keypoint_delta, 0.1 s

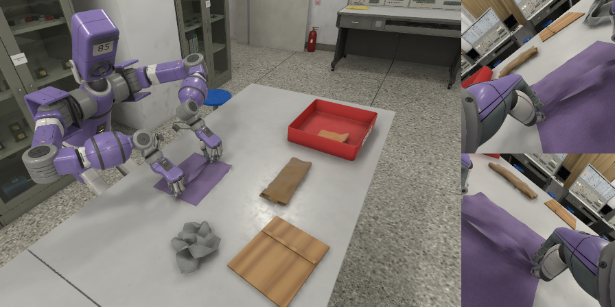R -223 727 790, 1 100 0, 86 -1 -51, 8, tips 15 30 125, 21 54 126, 4 54 125, -13 53 122. L -108 727 971, 1 100 -1, -85 1 52, 5, tips 14 -32 125, 21 -52 126, 4 -54 125, -12 -51 122. Base. Camera 1543, -2 59 81, 100 4 0

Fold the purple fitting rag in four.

R500504500507499495492499504t500506500i500494499m500495500r500495500 L500503500504500498496500503t500493500i500504499m500505500r500504499 B500500500
